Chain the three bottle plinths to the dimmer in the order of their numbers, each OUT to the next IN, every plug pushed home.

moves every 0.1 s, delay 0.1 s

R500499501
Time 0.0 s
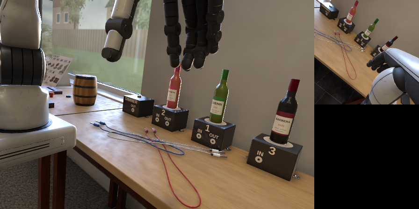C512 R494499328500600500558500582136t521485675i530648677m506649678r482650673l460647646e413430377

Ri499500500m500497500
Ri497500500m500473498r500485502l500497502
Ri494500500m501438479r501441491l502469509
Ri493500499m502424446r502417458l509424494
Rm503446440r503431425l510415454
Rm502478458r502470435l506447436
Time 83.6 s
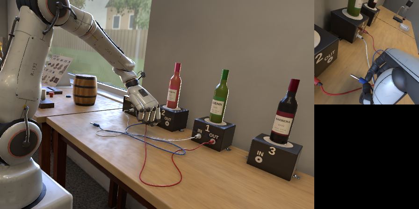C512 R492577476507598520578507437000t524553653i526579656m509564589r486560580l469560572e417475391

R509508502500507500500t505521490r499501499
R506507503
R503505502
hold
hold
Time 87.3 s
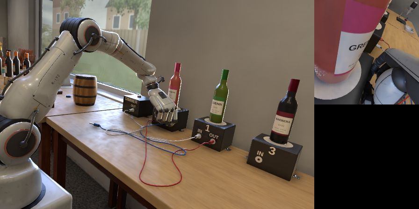C512 R513581496506598517575507434000t520554653i527580656m509564589r485561579l469560572e433489416

hold
hold
R504498504
R503498502t506515492i502485491
R502498501t502505498i500494498
R501498500t500499500i501500500
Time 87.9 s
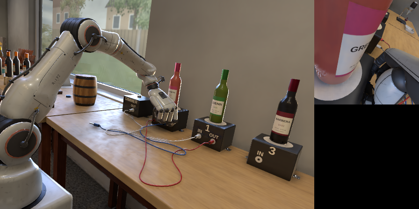C512 R514581496506598518575507434000t518553653i526580656m509564589r485561579l469560572e433489416

R500499500t500499500i501501500
Rt500499500i500502500
Rt501498500i500503500
R499499499t501496500i500504500
R498497498
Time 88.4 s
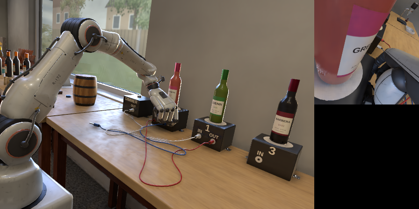C512 R514581496506598517575507434002t519551654i527583657m509564589r485561579l469560572e433489416

R497494497t501498500i499502500m500499505r500498503l501498503
R494491493t503499501m500499508r501499505l500498503
R490488489t504499501m500499508r501496507l500497507
R485486486500497500500t504500501m499500508r501498508l500499504
R480487485500494500500m499499507r500499506l502497505
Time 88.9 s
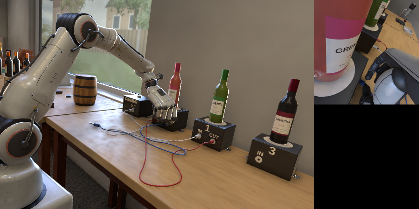C512 R511577493506598517576507435006t522547654i526586657m509563598r486557586l468557578e431487413

R476490487500491500500i499500500m500500503r499501505l502498504
R475493490499488500500m500500503r499500503l501499505
R474495493499484500500m500500503r500500503l500500502
R474495495500482499500l500501502
R475495495500482499500
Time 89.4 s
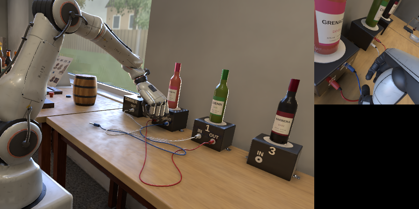C512 R498573487503598518589506454005t524548655i525586657m509562605r486557593l470555583e421478399

R475496495500482500500
R475497496500482500500
R475497496501482499500
R475497496501482500500
R475497496500482500500
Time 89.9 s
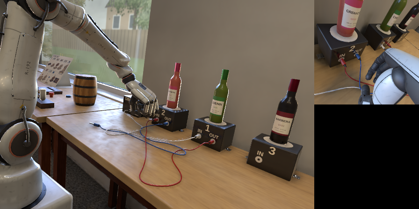C512 R484571485498598518599504487005t524548655i525586657m509562605r486557594l470556584e413473384

R475497496500482500500
R475498496501482500500
R475499496501482500500t501503499i501497499m500500499r500500499
R475500496501482500500t500501500i500498500m500500501r499500500
R476500497501482500500t501503499i501497499m500500499r500500499l501500499
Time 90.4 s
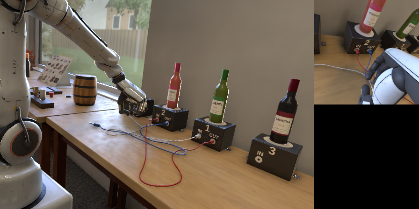C512 R470570483494598517598502521003t524549654i526585656m509562605r486557593l470556584e407472370

R476500497501482500500t500499500i499500500m500500501r500500501l501500500
R475501497501481500500
R475502496501481501500t500499501l500500501
R475503496501482501500
R475503497501482501500
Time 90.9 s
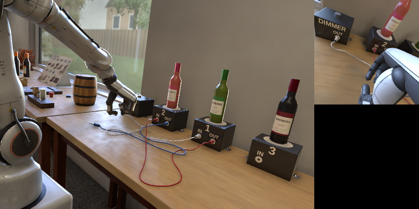C512 R456571481489598516584501554003t524549655i525585656m509561605r486557594l470556585e402473359

R475504497501482501500
R475505497501482501500
R475507497501481502500
R475508498501482502500
R478510498501484501500
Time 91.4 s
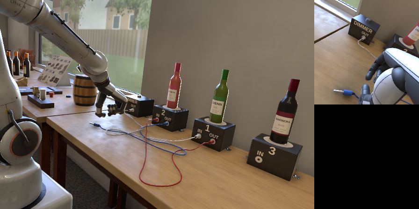C512 R442574478485598512561500579003t524549655i525585656m509561605r486557594l470556585e399474353

R482512498501487501500
R488514499501491502500
R493514500501495502500
R496512500
R499508499500499501500
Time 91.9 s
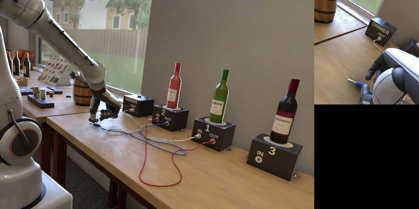C512 R434582478482598510546499589003t524549655i525585656m509561605r486557594l470556585e399474353

hold
hold
hold
R500501500
R500503500
R500504500500499501500
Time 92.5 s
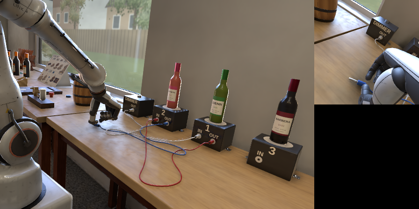C512 R434583478482598510545499589003t524549655i525585656m509561605r486557594l470556585e400474355

R500504500500498501500
R500504500
R500505500500499500500
R500505500500499500500
R500504500
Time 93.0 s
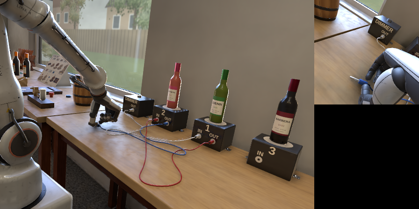C512 R434586478481598509543500590003t524549655i525585656m509561605r486557594l470556585e401473357

R500504499
R500504499
R500504500
R500504500
R500499499
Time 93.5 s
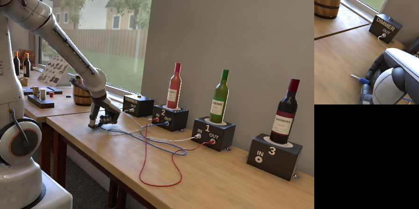C512 R434588478481598509543500590003t524549654i525585656m509561605r486557594l470556585e401473359

hold
hold
hold
hold
hold
Rt500504500i501496500
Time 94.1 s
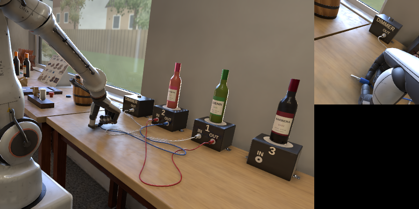C512 R434588478481598509543500590003t525549655i525585656m509561605r486557594l470556585e401473358

Rt500505500i501495500
Rt500505500
R501500500t500504497i500495497m500500499r500500499l500500499
Rt501513493i502487493m500500496r500500496l500500496
Rt503520488i504480488m500499495l501500496
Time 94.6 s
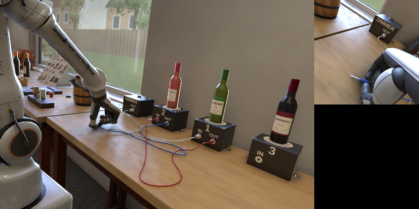C512 R434588478481598509543500590000t524552654i526582656m509561605r486557594l470556584e401473358

Rt503521489i504480488m500500495r500500496l501501496
Rt503522489i504480488m500500495r500500496l501501496
Ri504480488m500500495r500500496
Rm500500496r500501496l501501497
Rt504521488m500500496r500501496l500501497
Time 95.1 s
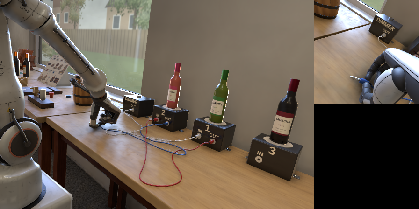C512 R434588478481598509543500590000t524554654i526581656m509561596r486557587l470557578e401473359

R500498500m500500496r500501496l500501497
R500495499
R501491499m500501497r499501497l500501497
R505487497500502500500
R511483493500504500500
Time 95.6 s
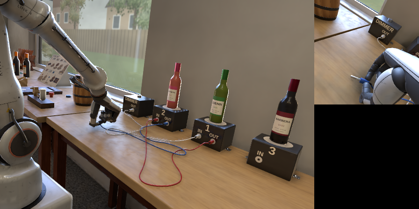C512 R434585478481598509543500590000t524554654i526581656m509562591r486558581l469559573e401473357

R520481487500507500500m500502498r500502498l500501499
R529481482500511500500
R538484477499515500500
R543487474499517500500
R545488472499517500500
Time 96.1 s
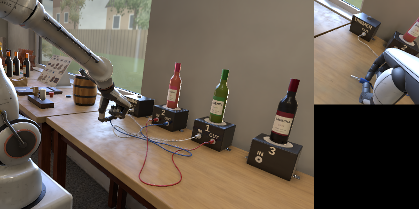C512 R449576469482598513560500580000t525554654i526581656m509564589r486560579l469560572e395475351

R546489472499517499500
R547491472499518499500
R547494471498518499500
R547496471498518499500
R547498471498519498500
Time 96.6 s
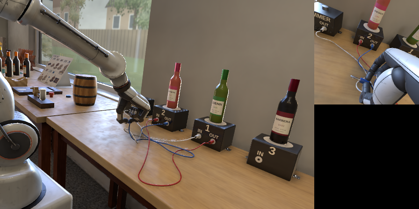C512 R475571456486597518583501556000t525554654i526581656m509564589r486560579l469560572e388476352

R548499471498519498500
R548499471499518499500
R547499471499518499500
R548499471498519498500
R548500471498519498500
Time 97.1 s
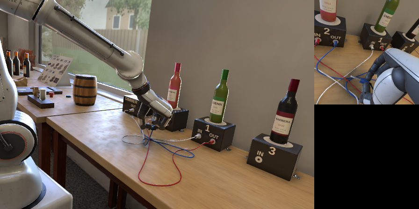C512 R501570441493597522597501525000t525554654i526581656m509564589r486560579l469560572e392474361

R547501471499519499500
R547501471499519499500
R547501471498519498500
R547502472498519498500
R547502472498518498500
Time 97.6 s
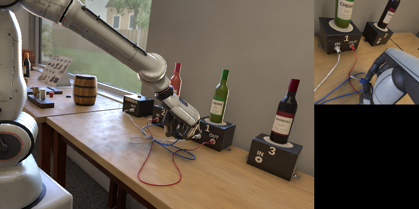C512 R527571427501598522600502491000t525554654i526581656m509564589r486560579l469560572e404472369

R547503472499518499500
R546504472499519499500
R546505473499519498500
R546506473498518498500
R546507473498518499500
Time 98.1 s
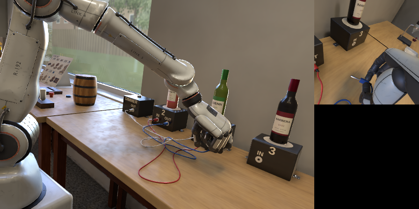C512 R553573413508598520591502458000t525554654i526580656m509564589r486560579l469560572e423474376

R545508474499518499500
R542509477499517499500
R538511481499514499500
R530511488499511498500
R520510494499507498500
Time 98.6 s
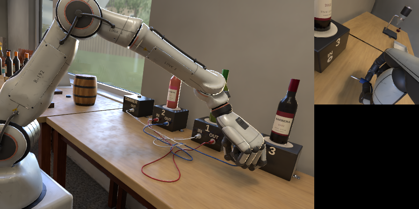C512 R576578402512598517575502434000t525554654i526580656m509564589r486560579l469560572e444481381

R511507499
R505504501
R501501502
hold
R499499500
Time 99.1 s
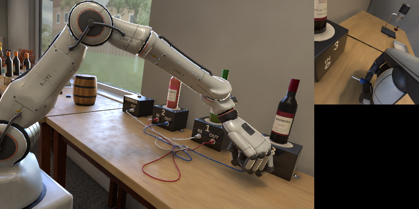C512 R581581401514598515572500430000t525554654i526580656m509564589r486560579l469560572e451485383

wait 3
R498499500
hold
hold
R502499503500501500500
R505499507499501501500
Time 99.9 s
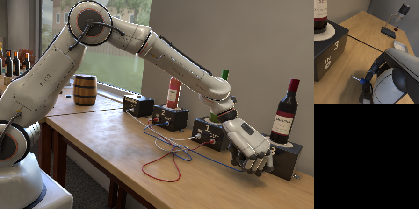C512 R581581402515598515572500430000t525554654i526580656m509564588r486560579l469560572e450485383

R511498514499502501500
R516497519499503501500
R518498521498503502500
R518499519498503501500
R514499515499502500500
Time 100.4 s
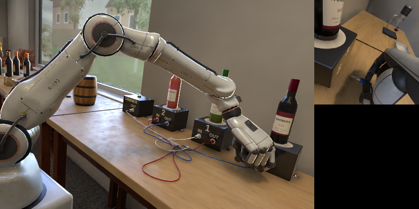C512 R587581409513598512569500427000t525554654i526580656m509564589r486560579l469560572e458491388

R510499511500501500500
R506498508
R505498506
R503499504
R502499502
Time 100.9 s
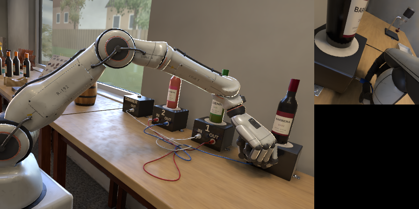C512 R593581416512599511567500426000t525554654i526580656m509564589r486560579l469560572e464497392

hold
hold
R499499500
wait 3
R500499501
R502498502
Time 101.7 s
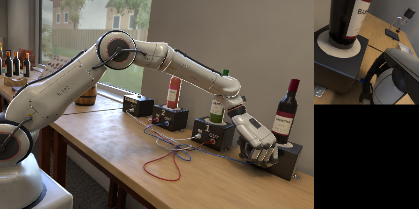C512 R593581416512599511567500426000t525554654i526580656m509564589r486560579l469560572e465498393

R503498503
R504498504
R504498506
R505498508
R506498507
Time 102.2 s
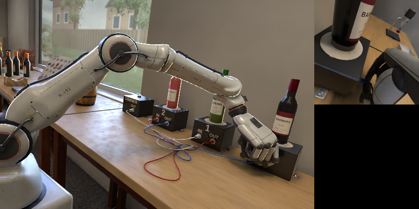C512 R595581418512599511567500426000t524554654i526581656m509564589r486560579l469560572e466500394

R506498509
R507498510
R508498511
R507498510
R506498509
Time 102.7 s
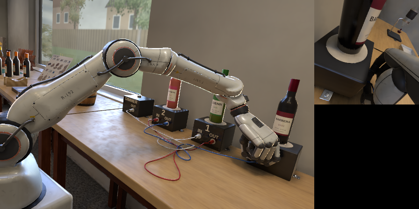C512 R598581421512599511567500426000t522554654i526581656m509564588r486560579l469560572e469503395

R506497509
R505497509
hold
hold
R504498507
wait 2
R502498506
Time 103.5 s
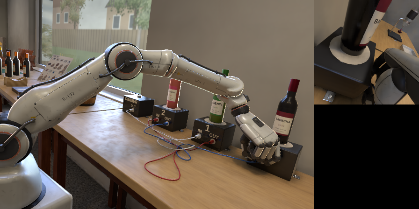C512 R599581422513599512566500425000t519555653i526581656m509564589r486560579l469560572e470504396

R501498504t506516492i503484491
R500498503t502505498i501494498
R499498503t500499500i500501500
R499498503t500498500
R499499502i500501499
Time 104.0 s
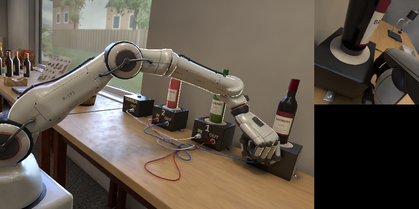C512 R599580422513599512567500426000t518554653i525583657m509564589r486560579l469560572e470504396

Rt500497500i500501499
Rt500497500i500502500
R497497500t500497500i500502500
R496494498i500502500
R494489494
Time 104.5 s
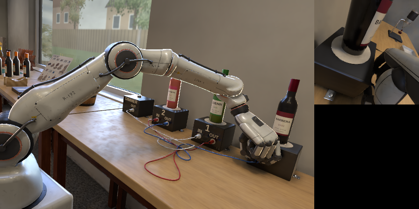C512 R598580422512599511567500426004t518550653i525586656m509564589r486560579l469560572e470504396

R491484490t501497500i499502500m500499503r500499502l500499502
R485479486t503491501i499507500m500499508r500496504
R481478482t503485503i498512500m500499508r500498509l501497507
R478477478t501483506i497515505m500500509r500499506l502496506
R476476476t498487510i498511509m500500508r500500504l501498507
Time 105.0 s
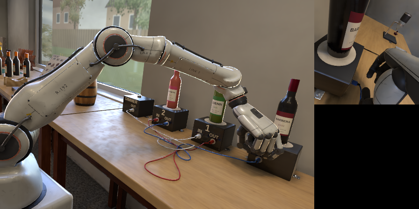C512 R592571415513599511567500426020t521538655i524596657m509563596r486557586l469557577e463496392

R476475476t499491509i498507509m500499507r500500503l501499506
R476476476t498497504i499504505r500500503l500501504
R477478477t499499502r500500503l500500503
R479480479m500500501r500500503
R484485485t502498501r500500503
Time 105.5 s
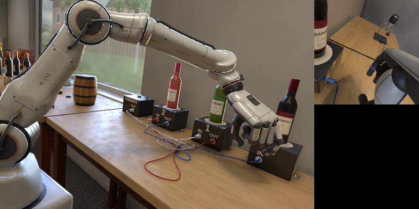C512 R580559402513598512567500426036t519527665i521607667m509562605r486557591l469556584e449484384

R490490491
R495495496t502499500
hold
hold
hold
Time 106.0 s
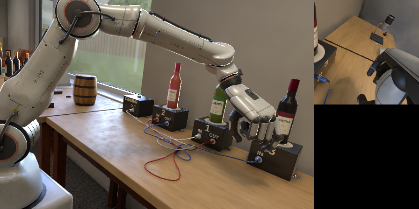C512 R577555398513599511567500426037t521526666i521607667m509562605r486557594l469555585e444481381

hold
hold
hold
hold
hold
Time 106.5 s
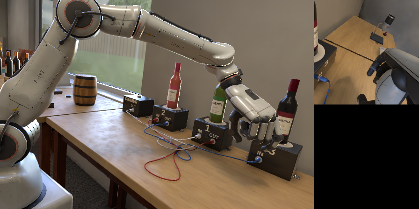C512 R577556398512599511567500426037t521526666i521607667m509562605r486557594l469555585e444481382

hold
hold
hold
hold
hold
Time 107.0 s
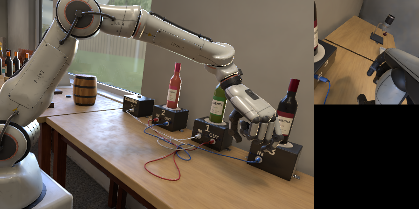C512 R577556398512599511567500426037t521526666i521607667m509562605r486557594l469555585e444481382

done
